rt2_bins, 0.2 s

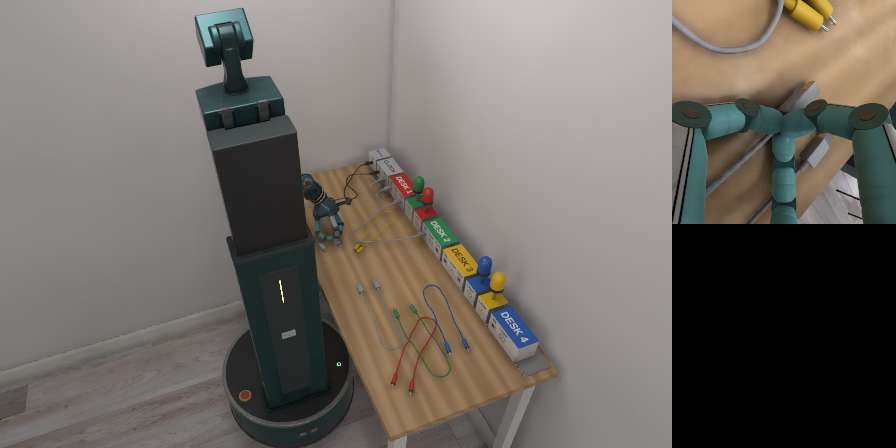R 88 -259 11, -63 -7 -77, -48 82 32, 1, tips 0 -10 136, 5 3 134, -9 5 137. Base. Camera -1189 141 1287, 71 -23 -67, -34 -94 -4

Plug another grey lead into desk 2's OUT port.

0 132 130 137 128 128 128 240 128 125 132 132 130 134 124 130 135 128 128 128
